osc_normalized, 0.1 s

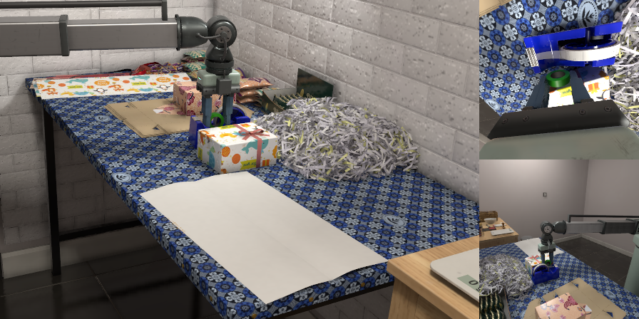R 478 -845 82, 0 0 -100, 63 -78 0, 42. Camera -983 -1288 597, 90 23 -37, 27 -96 6

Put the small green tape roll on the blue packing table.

[-0.060, 0.042, 0.114, 0.000, 0.000, 0.000, 0.22]
